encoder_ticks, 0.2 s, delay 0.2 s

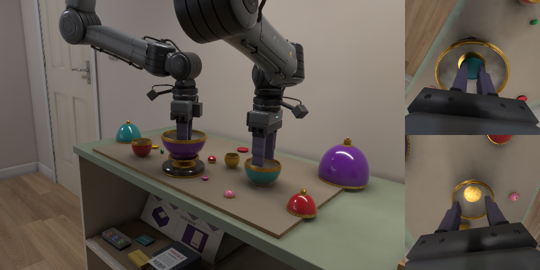R joints -10 17 -19 93 -46 -73 -43, 297 -182 80, 0 0 -100, -94 -34 0, 52. L joints -8 15 -59 96 -5 -79 15, 180 2 90, 0 0 -100, 77 64 0, 23. Torso joints 786. Base. Camera -273 -695 335, 57 78 -26, 81 -59 2
1932,2239,1831,3107,1527,1219,1559,52,1960,2219,1375,3143,1992,1145,2221,23,786,0,0,2048

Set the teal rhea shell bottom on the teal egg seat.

1939,2256,1804,3094,1553,1243,1554,52,1964,2216,1372,3121,1993,1164,2221,25,786,0,0,2048
